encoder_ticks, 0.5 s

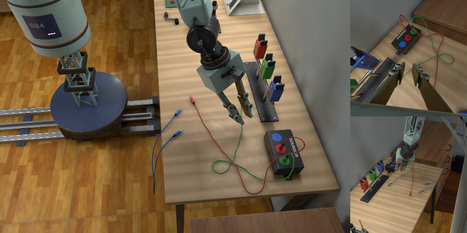R joints -52 58 100 -22 -9 -135, 609 770 96, 27 43 -86, 53 -81 -25, 28. Torso joints 253. Camera 1164 513 920, -56 2 -82, 6 100 -2
1458,2709,3185,1796,1946,515,28,253

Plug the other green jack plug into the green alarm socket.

1410,2718,3089,1946,2196,603,28,253
